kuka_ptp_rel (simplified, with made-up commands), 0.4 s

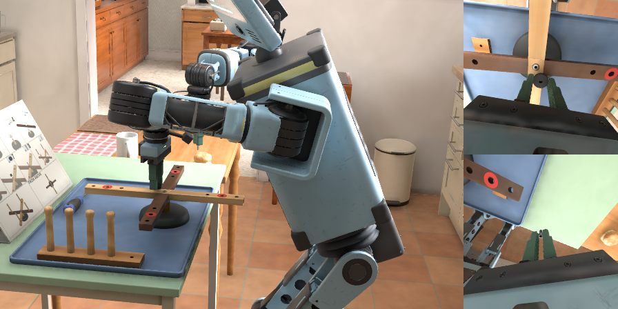R joints 130 73 -105 142 -88 86 -148, 326 -286 147, 1 1 -100, 60 -80 0, 10. L joints 127 15 -107 111 95 -73 85, 395 15 114, 0 0 -100, 15 99 0, 29. Torso joints 418. Base. Camera 46 1662 759, 8 -95 -32, -99 -10 4

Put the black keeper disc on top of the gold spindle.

R: GRIP(0.0)
L: PTP_REL {A1 -0.12, A2 -1.16, A3 0.23, A4 1.14, A5 -0.41, A6 0.10, A7 2.38}
L: GRIP(0.0)
